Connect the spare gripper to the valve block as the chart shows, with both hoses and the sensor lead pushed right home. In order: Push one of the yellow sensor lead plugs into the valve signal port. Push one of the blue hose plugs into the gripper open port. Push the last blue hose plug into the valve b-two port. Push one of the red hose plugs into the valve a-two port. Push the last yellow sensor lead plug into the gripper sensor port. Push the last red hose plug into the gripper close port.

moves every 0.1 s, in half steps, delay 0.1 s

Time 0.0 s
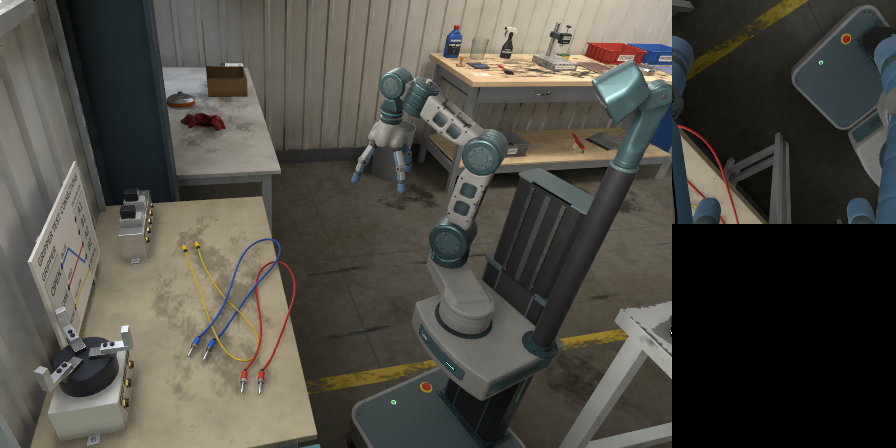C534 R545653551500600500548500413160t500407658i593500658m500593658r407500658e602616518

hold
B500500498
B500500492
B501500482
B501500473
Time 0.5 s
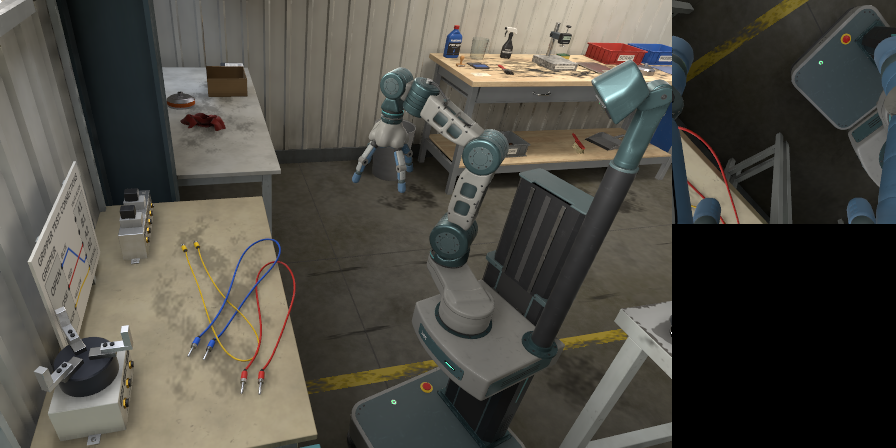C534 R546653552500600500547500412160t500407658i593500658m500593658r407500658e603616518

B501500465
R502500501 B501500458
B501500451
B502500445
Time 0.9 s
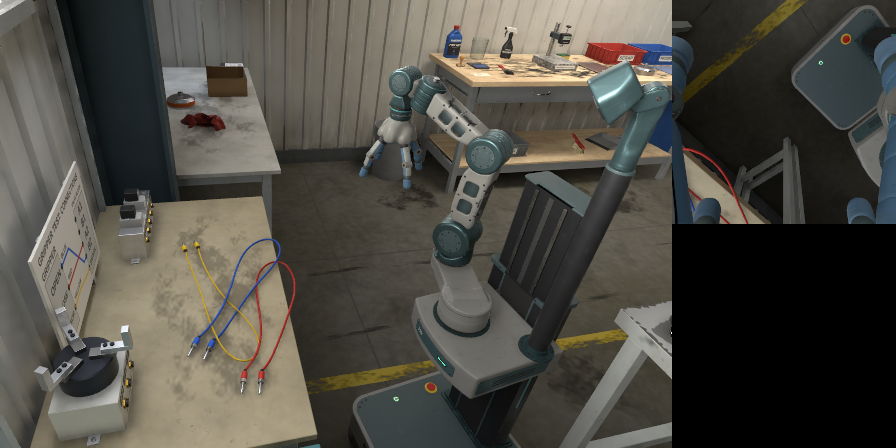C534 R553653560500600500537500407160t500407658i593500658m500593658r407500658e605616520

B502500439
R500500500 B502500433
B502500429
B502500425
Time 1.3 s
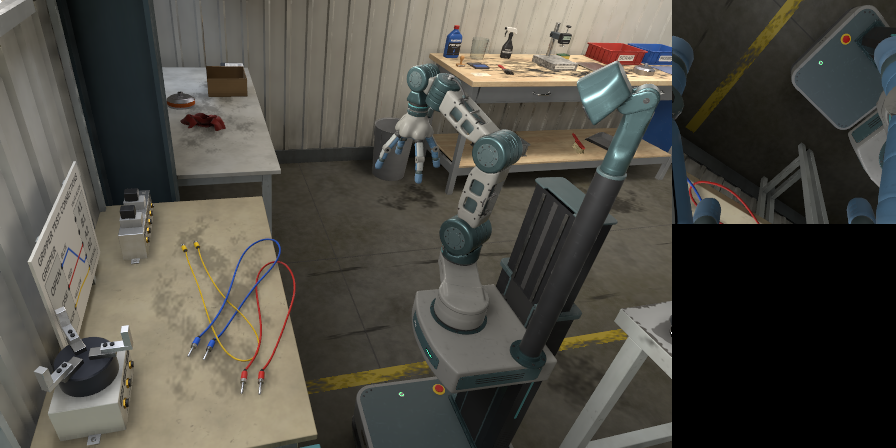C534 R568653571500600500518500402160t500407658i593500658m500593658r407500658e611616521

B502500422
B502500420
B503500419
B503500418
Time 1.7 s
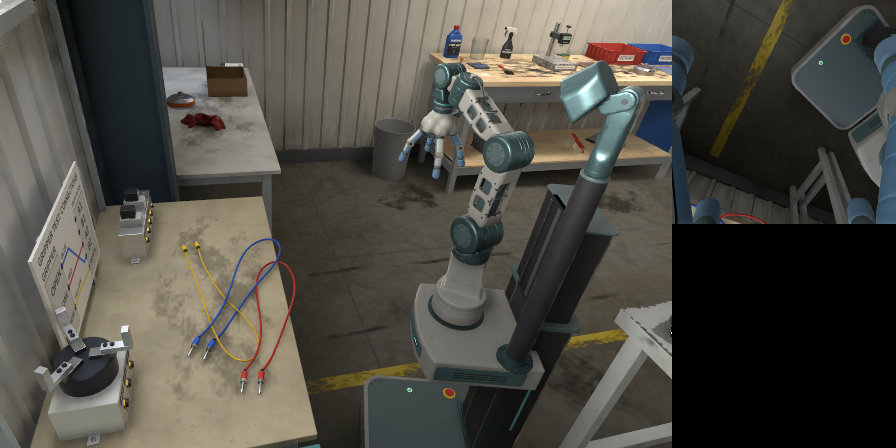C534 R588653580500600500494500400160t500407658i593500658m500593658r407500658e618616521

R500500500 B502500419
B502500421
B502500423
B502500426
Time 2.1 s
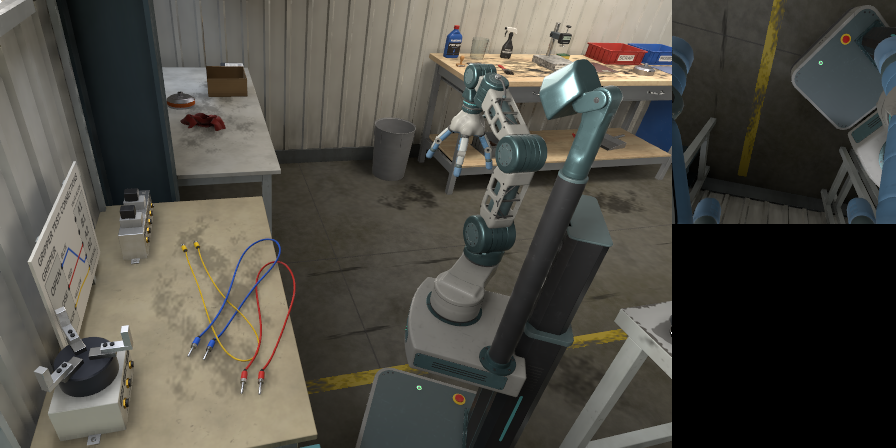C534 R611653584500600500470500405160t500407658i593500658m500593658r407500658e625616520

B502500431
B502500436
B502500442
B502500449
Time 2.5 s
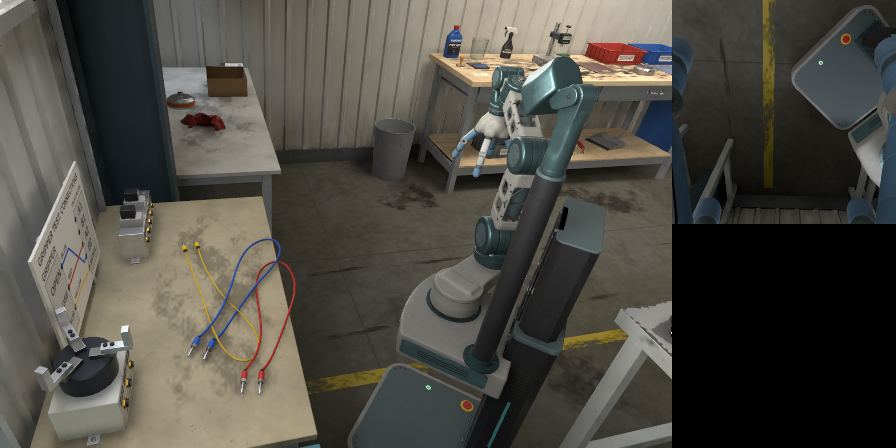C534 R630653583500600500451500413160t500407658i593500658m500593658r407500658e631616517

B502500456
R497500500 B501500463
B501500470
B501500479
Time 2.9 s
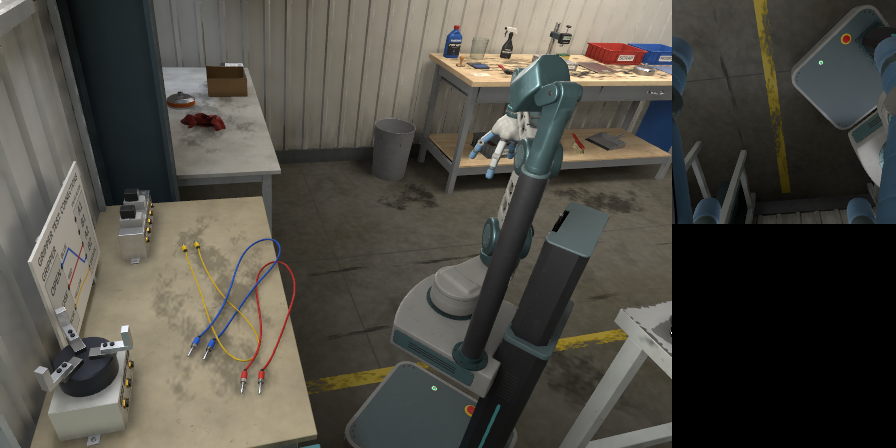C534 R642653581500600500440500420160t500407658i593500658m500593658r407500658e635616515

B500500488
B501500496
B507500500
B518500501
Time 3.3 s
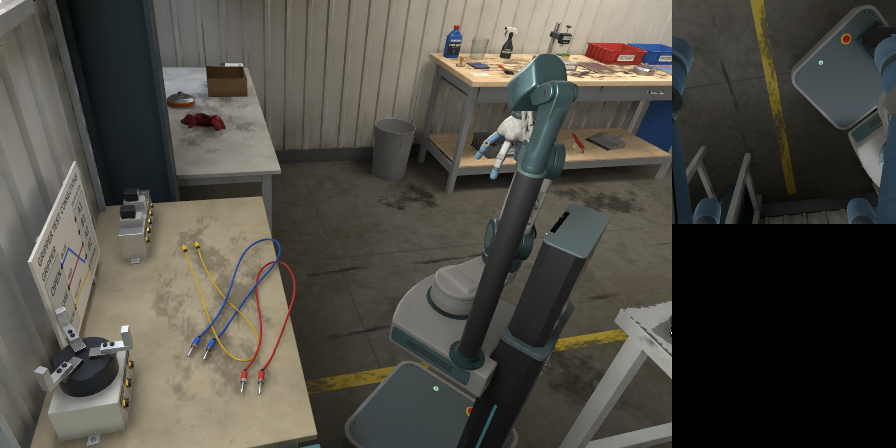C534 R645653580500600500437500422160t500407658i593500658m500593658r407500658e636616514

B529500500
B540500500
B549500500
B555500499
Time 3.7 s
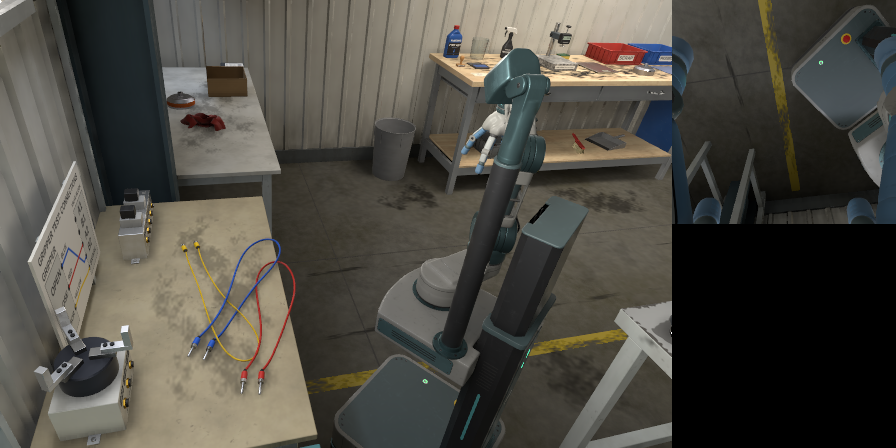C534 R633653589500600500437500422160t500407658i593500658m500593658r407500658e626616522

B560500499
B564500500
B564500500
B562500500
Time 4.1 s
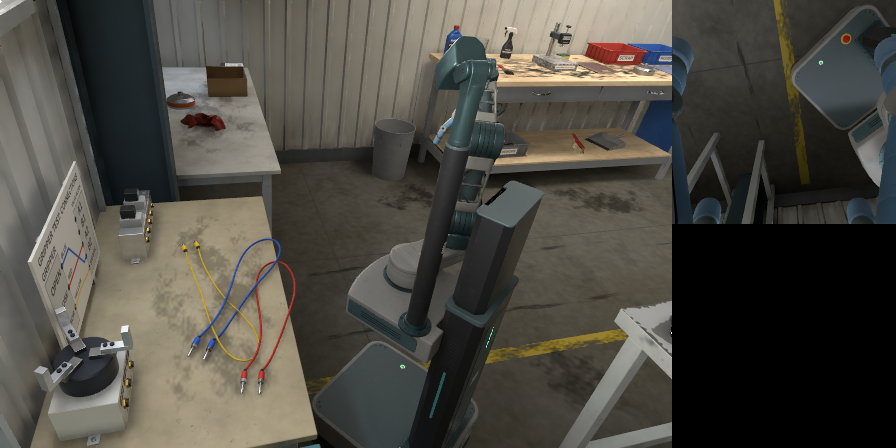C534 R612653606500600500437500422160t500407658i593500658m500593658r407500658e606616538

R501498498 B558500500
B552500500
R500500500 B543500500
B534500500
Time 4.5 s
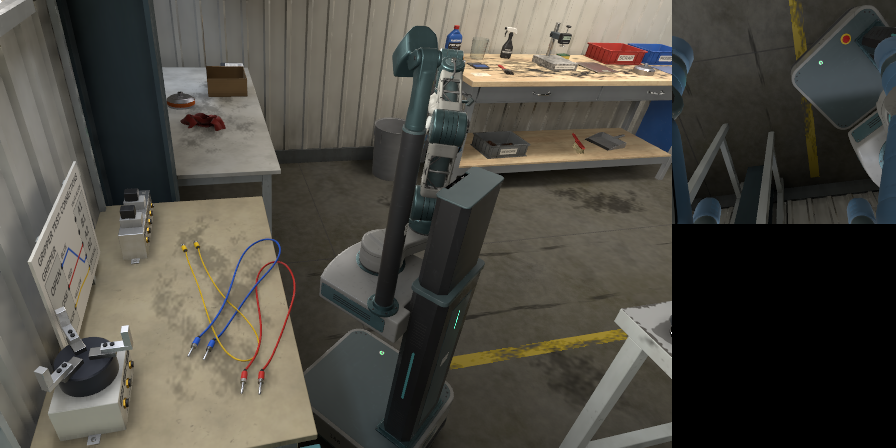C534 R592652622500600500437500422160t500407658i593500658m500593658r407500658e586616554

B523500500
B511500500
B502500504
B500500512
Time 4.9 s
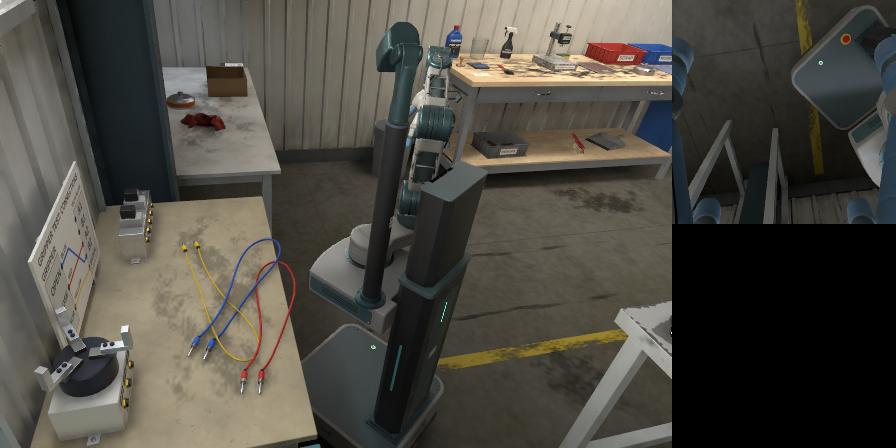C534 R586653627500600500437500422160t500407658i593500658m500593658r407500658e577616561

B500500524
R496500502 B501500535
B502500544
B502500552
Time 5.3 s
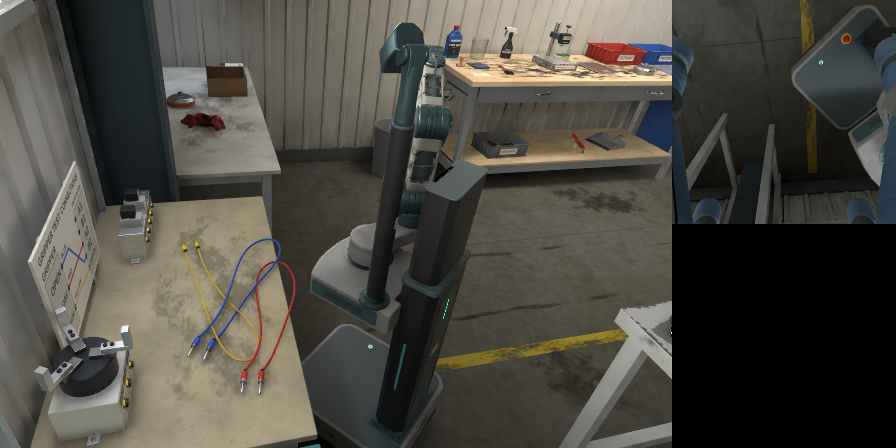C534 R578653629500600500444500417160t500407658i593500658m500593658r407500658e576616562

B502500559
R500500500 B502500565
B503500570
B503500575
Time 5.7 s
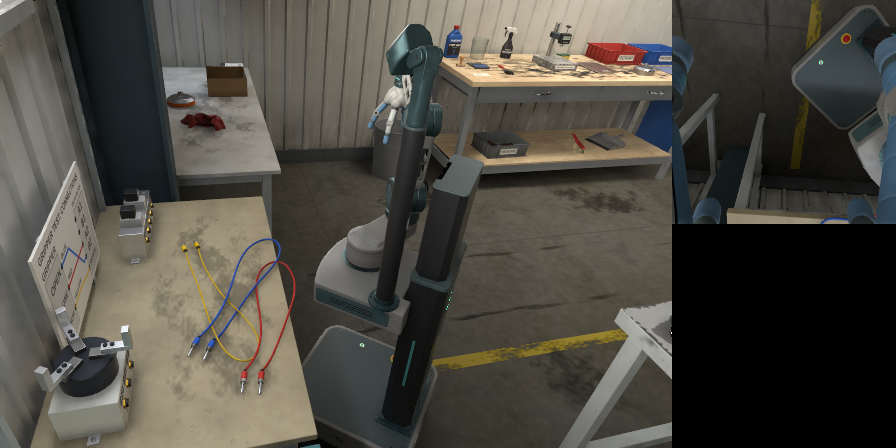C534 R559653632500600500460500408160t500407658i593500658m500593658r407500658e569616566

B503500578
B503500578
R498500499 B503500578
B503500576
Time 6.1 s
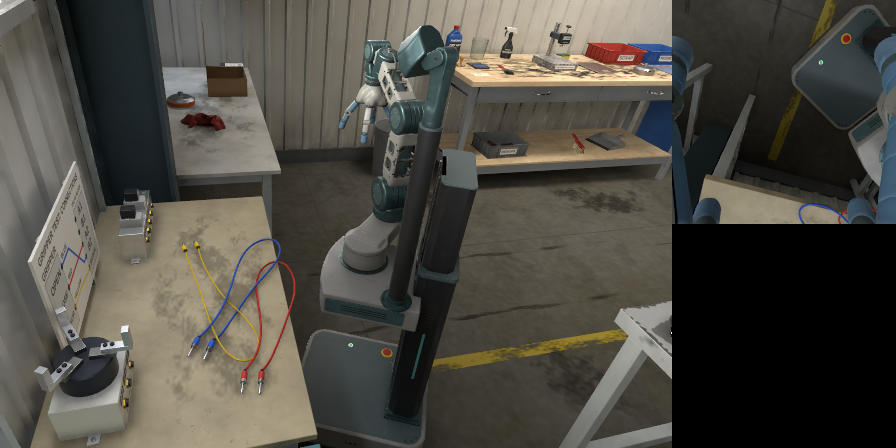C534 R535653631500600500483500401160t500407658i593500658m500593658r407500658e561616570

B503500573
B503500567
B502500561
B502500554
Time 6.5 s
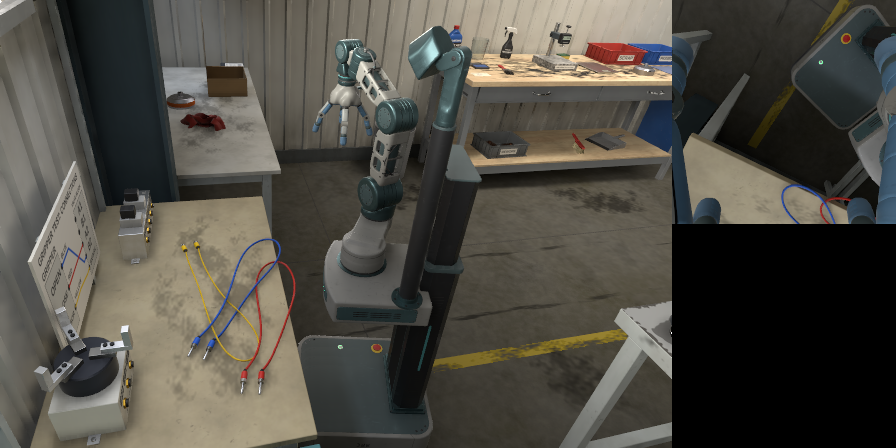C534 R513653625500600500505500400160t500407658i593500658m500593658r407500658e552616570

B502500546
R502500501 B502500536
B501500526
B500500516
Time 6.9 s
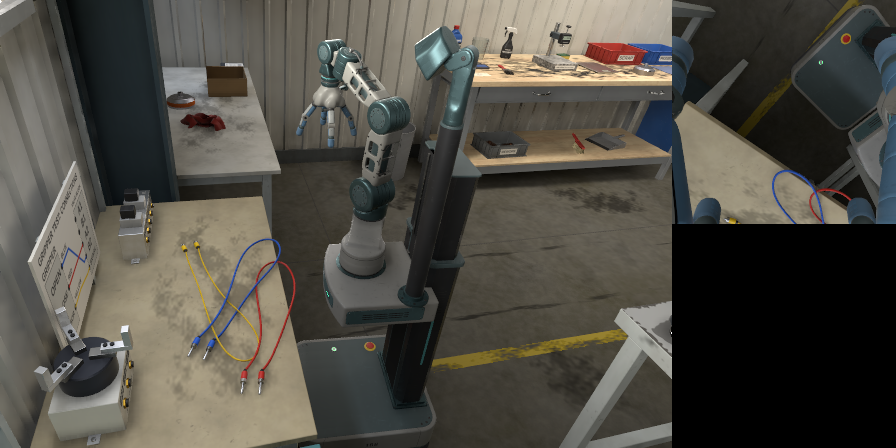C534 R501653619500600500518500402160t500407658i593500658m500593658r407500658e546616570

hold
hold
R497500497t500501500i499500500m500499500r501500500 B500500500
R488506487501504498500t500512500i488500500m500488500r512500500
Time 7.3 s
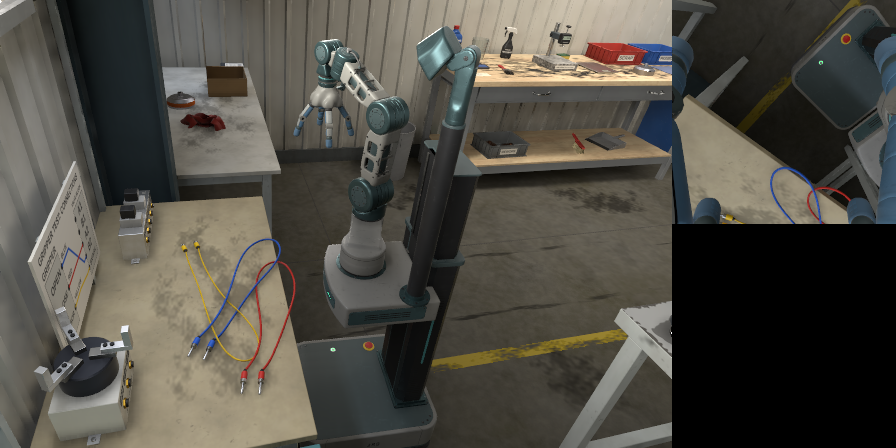C534 R500653619500600500520500402160t500407658i593500658m500593658r407500658e545616570

R477514475501510498500
R463520463504514498500t500511499i489500499m500489499r511500499
R454524453505520497500t500511499i490500499m500490499r510500499
R443528441505528494500t500512500i489500500m500489500r511500500
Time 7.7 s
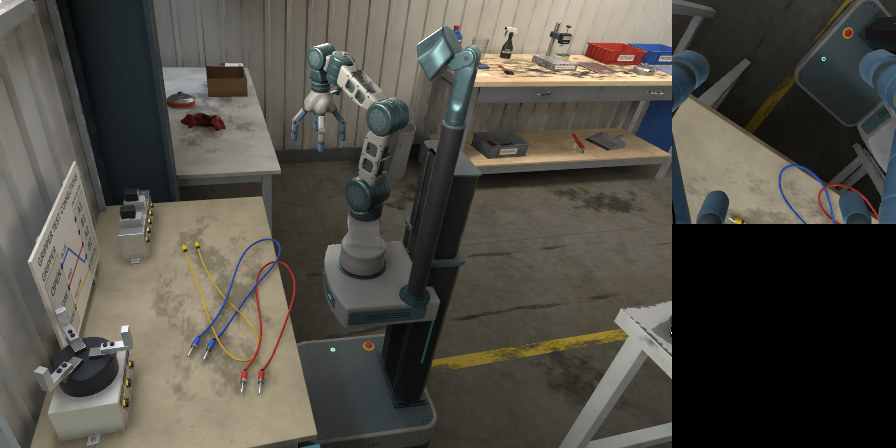C534 R494656613502600502512502401141t500420657i580500658m500580658r420500658e545617568

R437532436505534494500t500513500i488500500m500488500r512500500
R432534435505538494500t500513500i488500500m500488500r512500500
R432534435505540494500t500512500i488500500m500488500r512500500
R435534437504542493500t500512500i488500500m500488500r512500500
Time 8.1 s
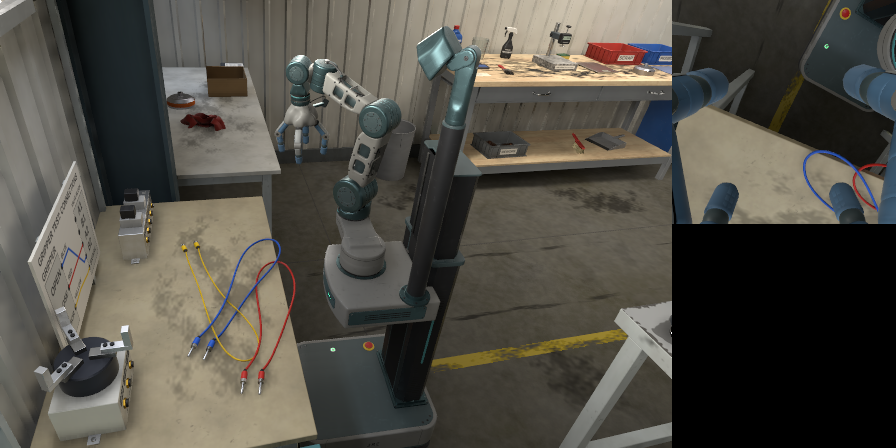C534 R481662599507600506487507401111t500437657i567500657m500566658r433500658e539617567

R438534440501544496500t500512500i488500500m500488500r512500500
R441532442500544497500t500512500i488500500m500488500r512500500
R443532444498544499500t500512500i488500500m500488500r512500500
R443532444497544503500t500512500i488500500m500488500r512500500
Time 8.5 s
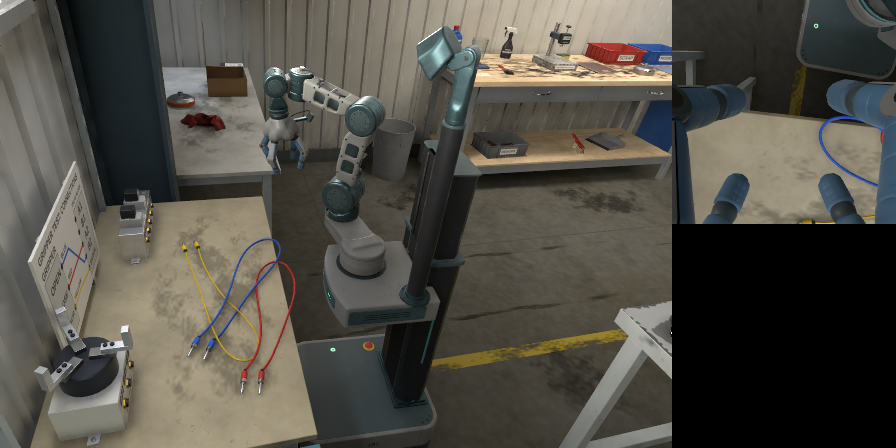C534 R469669586513599505457510410082t500452657i553500658m500553658r447500658e529617567

R446530446498544506500t500512500i488500500m500488500r512500500
R450528447498542509500t500512500i488500500m500488500r512500500e483500501
R449528446500540513500t500511500i487500500m500487500r513500500e492498512
R451528450500540516500t500505500i487500500m500487500r513500500e499498517
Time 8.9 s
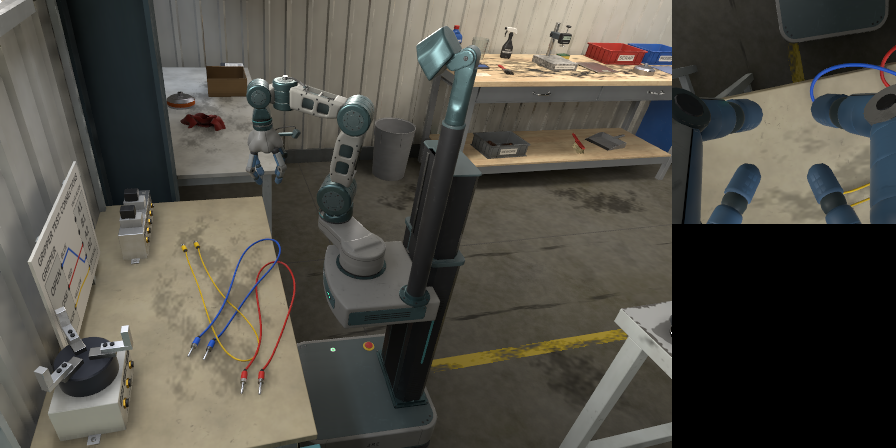C534 R457675574510600500431507428052t500467658i538500658m500538658r462500658e522617566

R452528451503540518500t500504500i494500500m500494500r506500500e499500510
R452528451504540520500i495500500m500495500r505500500
R453526450505538522500t500506498i493500497m500493497r507500497
R455524451506536524500t500501500i499500500m500499500r501500500
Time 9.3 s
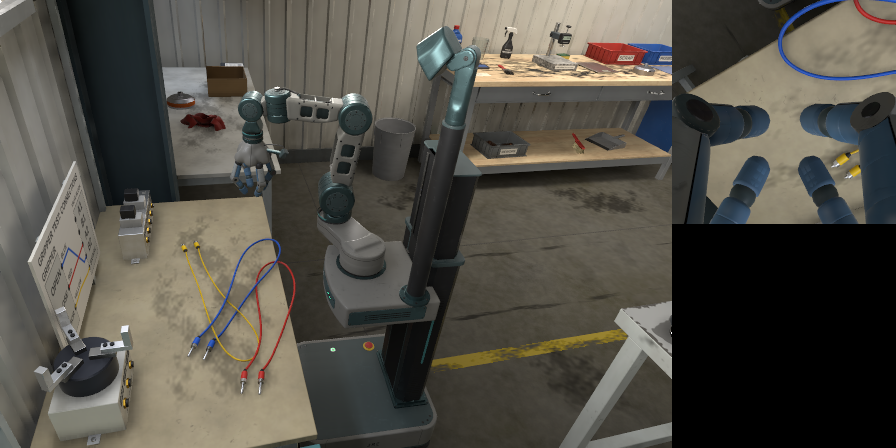C534 R447681564497600501412498452037t500473657i529500658m500529658r471500658e521617568

R456524450509534523500i499500500m500499500r501500500
R455524448513534524500t500498501i501500501m500501501r499500501
R453524447515534526500
R452526446516534524500
